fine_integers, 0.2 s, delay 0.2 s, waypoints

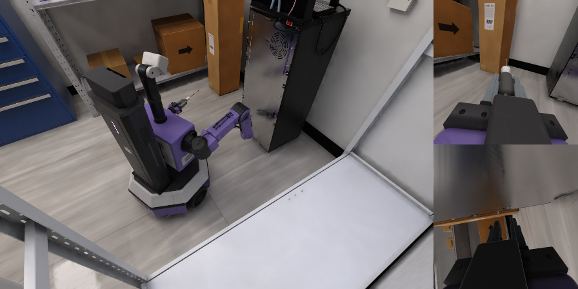R 669 -161 233, 82 55 -17, -10 -16 -98, 23. L 487 300 291, 100 0 0, 0 -100 -5, 29. Base. Camera -403 -727 1312, 51 41 -76, 60 -80 -3
66861,-16108,23255,-16258,7828,-7642,2293,48744,30014,29072,-21941,528,-21949,2933,0,0,0

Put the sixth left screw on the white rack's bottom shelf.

70938,-9015,24062,-14079,8331,-8238,2292,48764,30024,29140,-22018,534,-21917,1972,14,-3,-8
